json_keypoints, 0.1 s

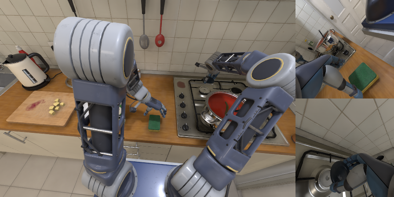R 798 -335 113, 3 2 -100, 76 -65 1, 65, tips 13 1 104, 18 78 105, 3 79 105, -11 75 102. L 502 2 94, -3 0 -100, -1 100 0, 81, tips 13 10 103, 18 -89 104, 3 -89 105, -11 -90 102. Camera 140 6 643, 65 6 -76, 9 -100 0
{"right": {"points": [794.9, -337.1, 232.9, 766.0, -307.6, 112.5, 830.7, -362.5, 113.4], "thumb": [12.6, 0.9, 104.4], "index": [17.7, 77.9, 105.3], "middle": [2.8, 79.0, 104.6], "ring": [-10.6, 74.8, 102.3]}, "left": {"points": [505.9, 2.2, 213.8, 501.5, 52.4, 93.9, 502.5, -48.2, 93.9], "thumb": [12.6, 10.3, 103.3], "index": [17.7, -89.0, 104.3], "middle": [3.4, -89.5, 105.3], "ring": [-10.6, -90.1, 102.1]}}

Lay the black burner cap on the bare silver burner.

{"right": {"points": [795.0, -337.4, 232.7, 771.8, -312.7, 112.4, 825.1, -358.0, 113.2], "thumb": [12.2, 22.9, 103.4], "index": [17.1, 66.2, 105.6], "middle": [3.1, 72.1, 104.7], "ring": [-10.6, 72.0, 102.4]}, "left": {"points": [505.1, 0.6, 208.0, 501.5, 50.9, 88.1, 500.7, -49.6, 88.1]}}
